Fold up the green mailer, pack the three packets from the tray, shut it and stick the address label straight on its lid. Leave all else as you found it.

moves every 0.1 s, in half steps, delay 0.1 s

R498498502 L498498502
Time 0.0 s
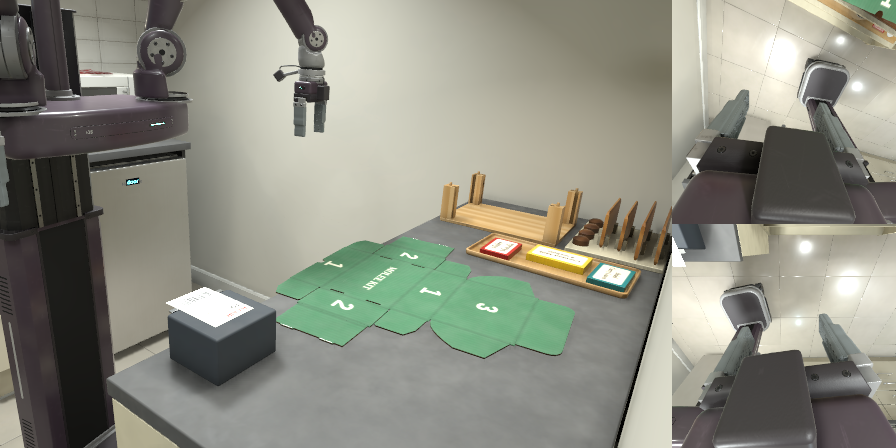C518 R394548386500600500456500410094e377437428 L488548581500600500456500410094e442439567

B502503499
B506511498
B511521495
B516532493
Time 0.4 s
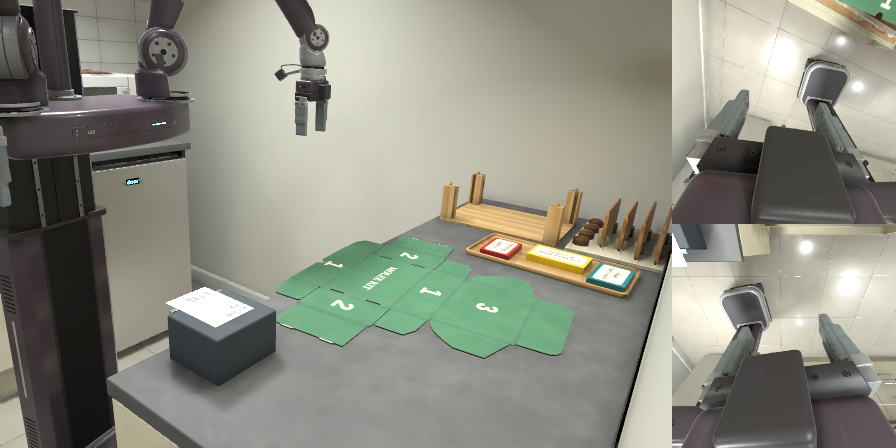C518 R396548388500600501456501410094e380437431 L491547582501600501455501411094e447439569

B522542491
B526549489
B528553488
B530558487
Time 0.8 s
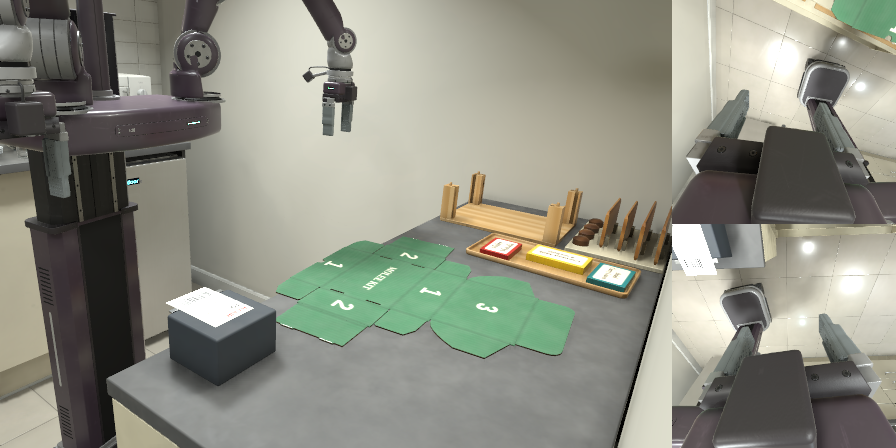C518 R409548400500600500453500412094e391437440 L509548591500600500453500412094e461440577

B531559487
B531557487
B529555488
B526549489
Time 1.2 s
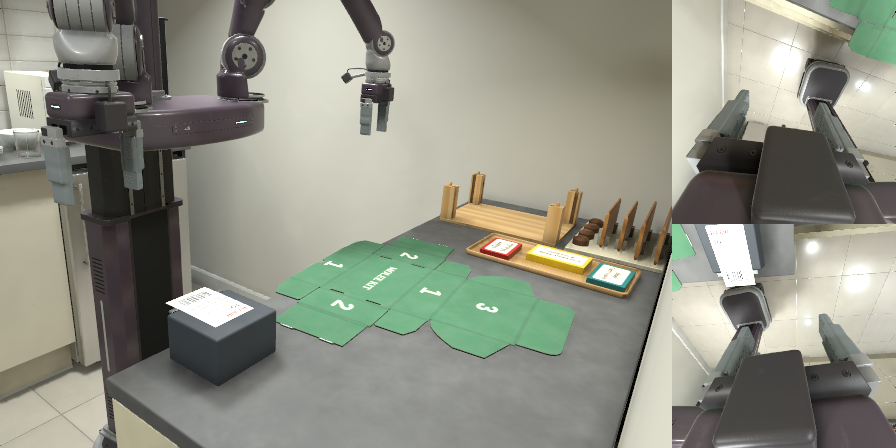C518 R429548416499600500450500414094e415437459 L538548603500600500449500414094e491439592

B522543491
B518533493
B512523495
B507513497
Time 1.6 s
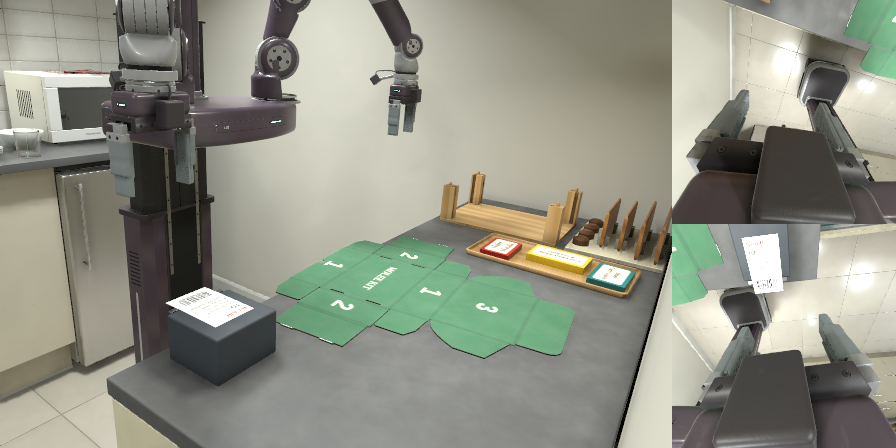C518 R441548425499600500448500415094e428437468 L554548609500600500447500415094e506439599

hold
hold
hold
hold
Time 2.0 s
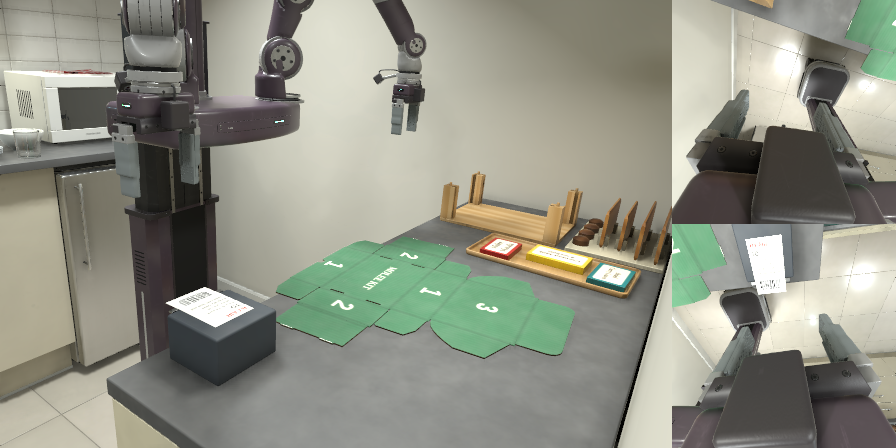C518 R441548425500600501448500415094e429437468 L554547609500600500447500415094e507439600

hold
R546522515500500500493 L512524458498500502493
R587544524502500498487 L520546412498500502487
R605556526505500497500 L525556391498500502500
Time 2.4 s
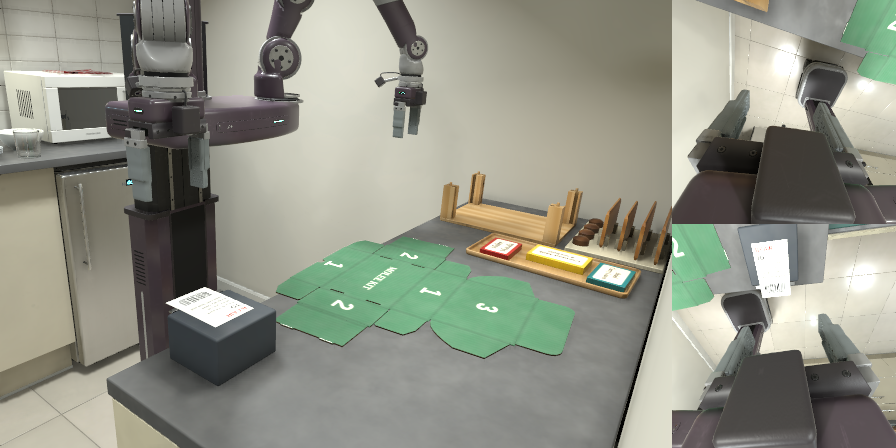C518 R447551427500600501448500415080e431438468 L555551603499600499447499415081e509440598

R609558525503500497493 L525556389496500501493
R607556526503500497500 L523556390496500501500
R604554530503500495494 L520554394496500501494
R604554532503500495500 L520554394494500501500
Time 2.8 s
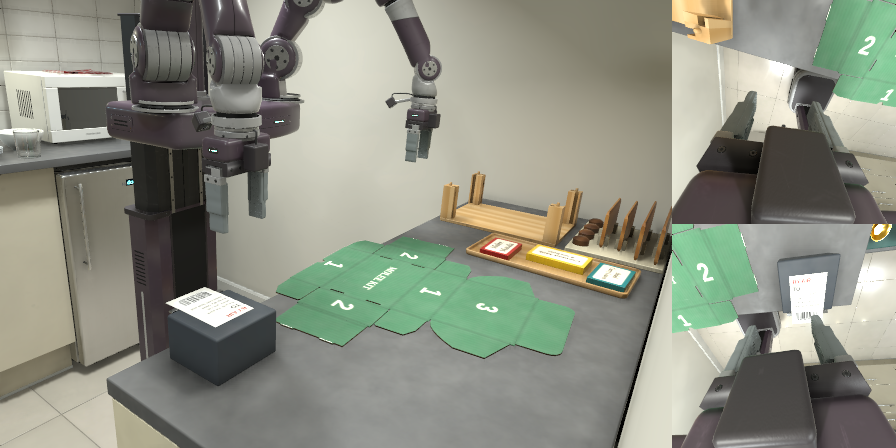C518 R470563432500600503447503415067e445447464 L561563580498600498447497415068e519449587

R604556530503500495493 L523554392494500501493
R606556528 L523556388494500501500
R606554528503500497494 L525556391494500501494
R608554529503500495500 L523556390
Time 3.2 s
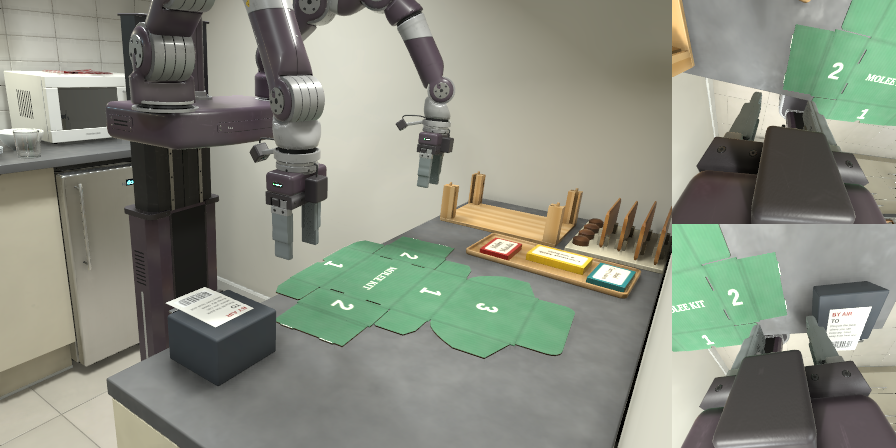C518 R495577438502600506447506415055e464462464 L566577554496600495447494415055e528464571

R606556530503500495493 L523556390496500501493
R604554530503500495500 L523554390494500501500
R604556528503500497497 L523556392494500501497
R596564520 L526564403496500499500
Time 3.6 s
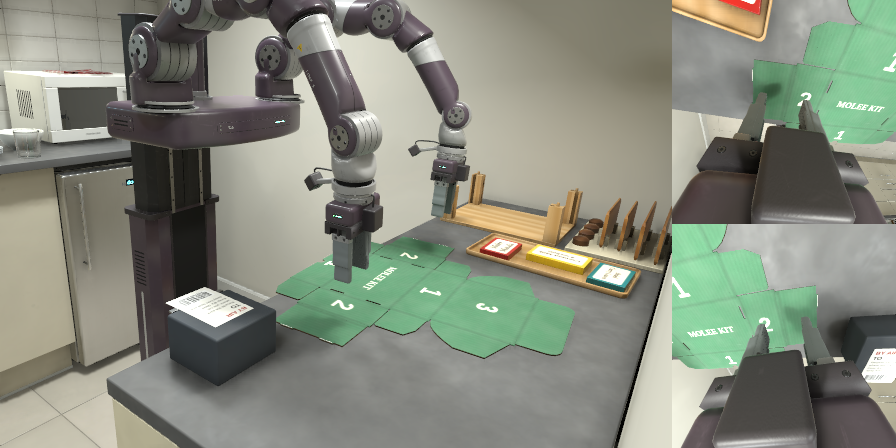C518 R518589444504600508447509415045e477479467 L571589531494600493448491415045e532481557

R580572510496500499500 L528572422501500496500
R553580502 L524580450
R529580498496500499500 L514580473501500496500
R511560498 L507560489501500496500
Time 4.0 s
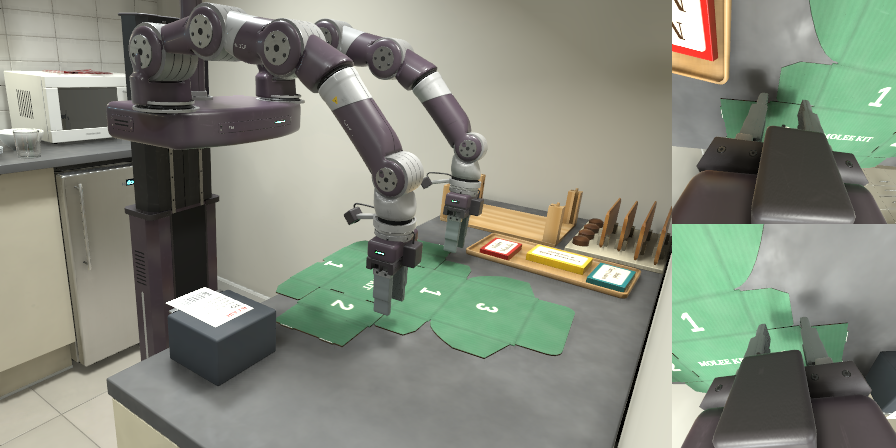C518 R530606444502600506447507415045e484502469 L576606519495600495447493415045e533503550

R502534500 L502534498
R498520500 L500520502
R498516502 L498516502
R500510500 L498516502
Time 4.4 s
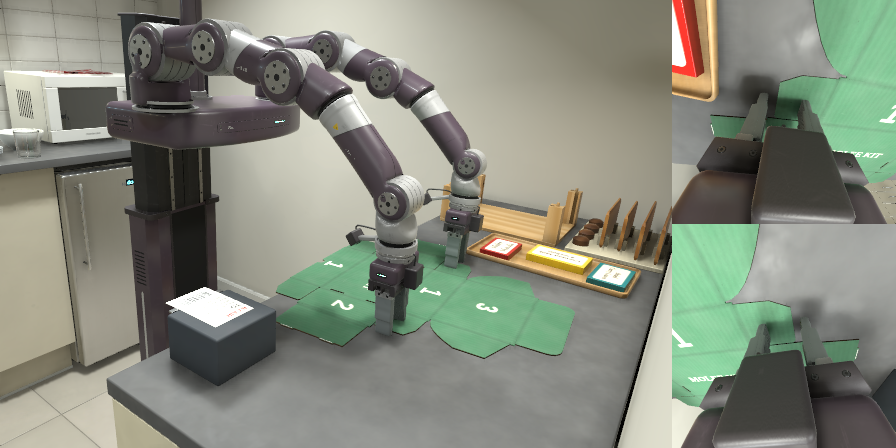C518 R530611444503600506447506415045e484509469 L577610518497600495447494415045e533509550

hold
hold
R506504510 L492510490
R512502519 L488504481
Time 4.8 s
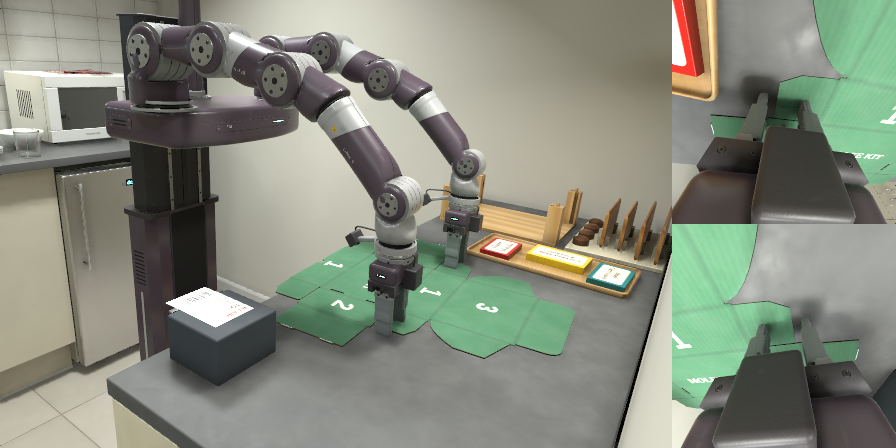C518 R530611444503600505447506415045e484509469 L577610518498600495447495415045e533510550

R514502520 L486504480497500503500
R509500514505500497500 L489502485495500503500
R504494511508500494500 L490496490493502505500
R502486509508500494500 L492488492491502504500
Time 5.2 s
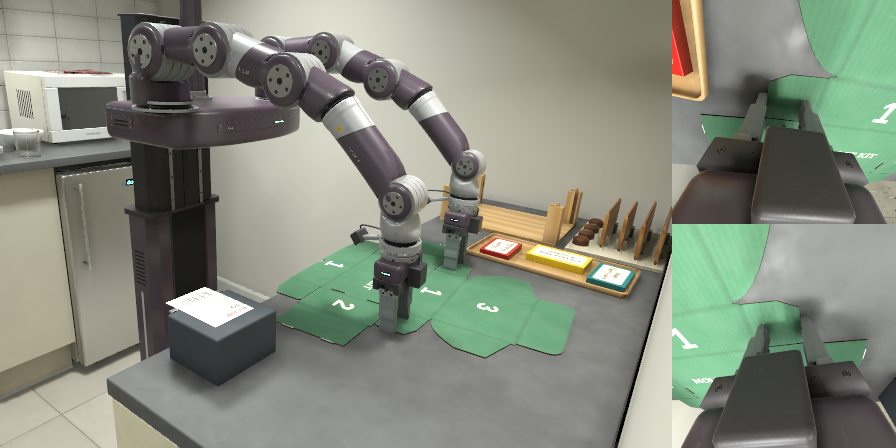C518 R532611447503600506447506415047e485509471 L575610516497600495448494415047e532510549

R504478509 L492480492493500505500
R503472513505500495500 L490472491493500505500
R504464517510500494500 L486464489490500506500
R507458522514500493500 L485458484486500507500
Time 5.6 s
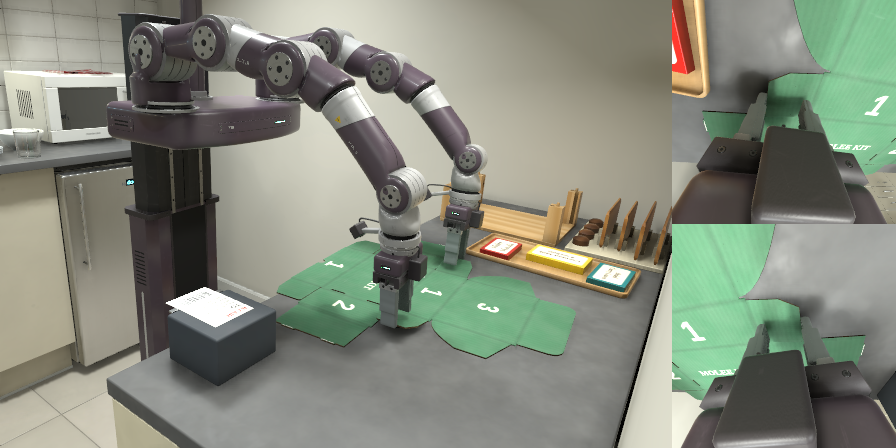C518 R533607447506600508448510415047e484504470 L575606515495599491448490415047e532506549

R512454529516500491500 L481454475483500511500
R518456537519500490500 L475454468483502512500
R522462546521500488500 L471460458483502512500
R527470551521500488500 L466470453483500512500
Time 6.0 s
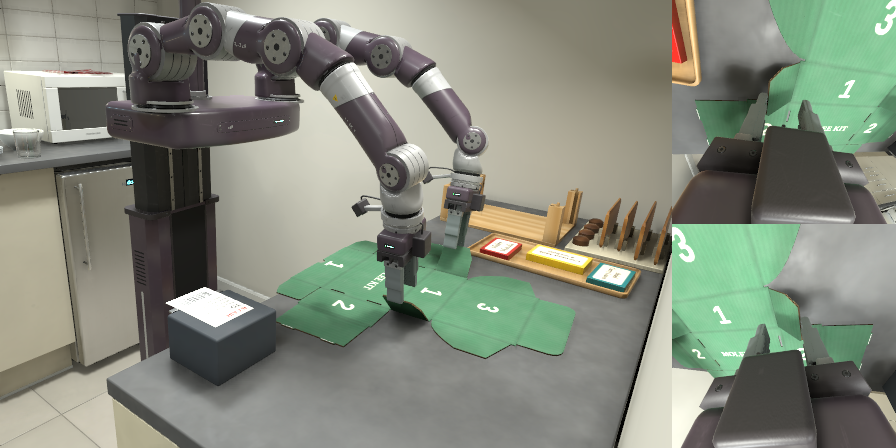C518 R536595453512597519449523417046e484495469 L572595509488597480448477418046e532496550

R530482558519500490500 L461482446483500512500
R531496560516500491500 L461496444485500511500
R531514560 L461516446490500508500
R527530553 L466532451
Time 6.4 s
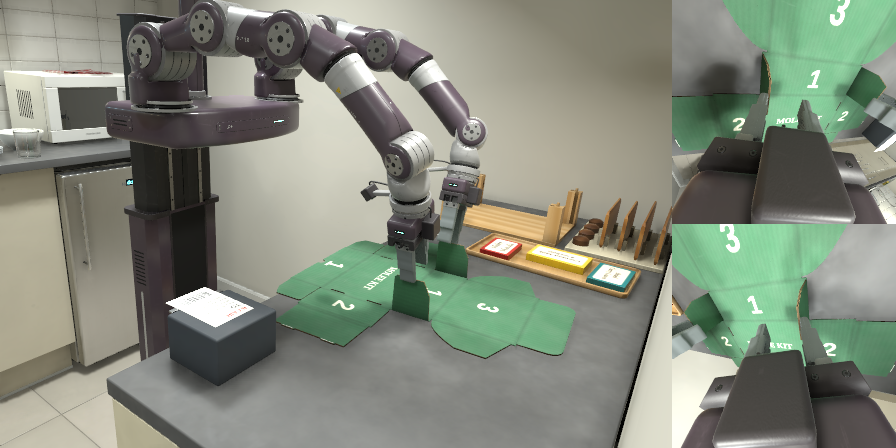C518 R543592464518594528450533420044e486494473 L565591498483594472450467420044e530495546

R521546542 L472548463
R518546529 L484546472
R506542518 L487540485
R500538510 L489538495
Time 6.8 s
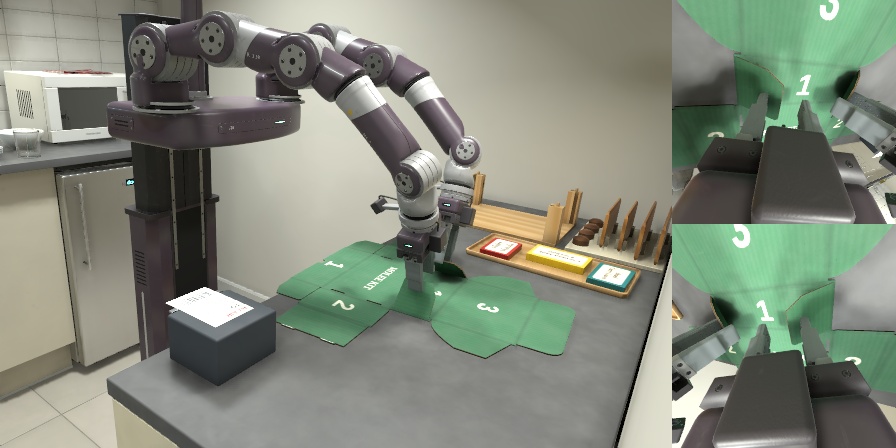C518 R547601470517594529450534420045e488501476 L561600492482594472450466420045e528502543

R497532505 L494534501
R498528502 L498528502
R498516500 L500516502
R495500495498500500500 L503502507502500498500
